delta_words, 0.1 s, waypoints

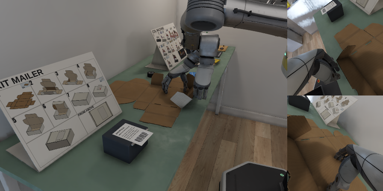R 170 485 1030, -1 100 0, -100 -1 -8, 89, tips 10 -2 133, 25 101 136, 6 104 134, -11 104 131. L 252 427 872, 15 90 40, 32 -43 85, 5, tips 17 -40 135, 25 -62 135, 7 -62 136, -11 -62 132. Base. Camera 1282, 0 45 89, 100 0 0

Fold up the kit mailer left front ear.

R right 3 down 13 tipright 1 close 3t500504500i500501500m501498501r500500500 L left 34 down 5 away 12 ccw 1 open 1t500500500i500500500r500500500 B500499500
